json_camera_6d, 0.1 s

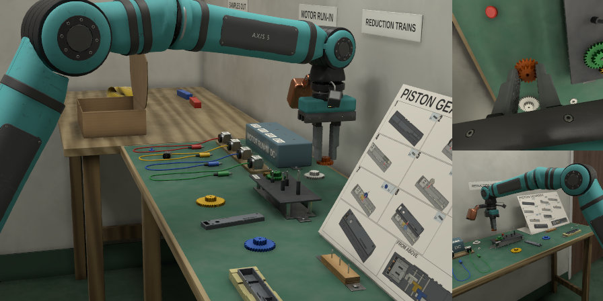R 209 7 1432, 0 97 24, -97 6 -24, 22. Base. Camera 439, 0 -97 -24
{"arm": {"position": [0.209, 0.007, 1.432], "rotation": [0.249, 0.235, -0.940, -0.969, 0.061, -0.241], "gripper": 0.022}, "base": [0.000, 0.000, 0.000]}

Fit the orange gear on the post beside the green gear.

{"arm": {"position": [0.150, 0.000, 1.409], "rotation": [0.274, 0.233, -0.933, -0.962, 0.066, -0.266], "gripper": 0.011}, "base": [0.000, 0.000, 0.000]}
